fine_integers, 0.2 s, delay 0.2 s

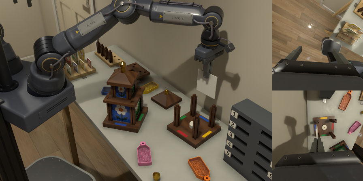R 362 -720 249, 0 0 -100, -97 25 0, 2. L 400 381 335, 0 0 -100, 0 -100 0, 110. Base. Camera -635 -1119 885, 67 49 -56, 57 -82 -4
36232,-71995,24904,-19260,24792,8,177,40045,38121,33469,-31412,-3,32,11000,0,0,0

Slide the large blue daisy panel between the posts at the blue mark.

36352,-72047,22921,-19246,24857,-17,7,40061,38163,33448,-31423,-1,35,11000,1,-5,-7
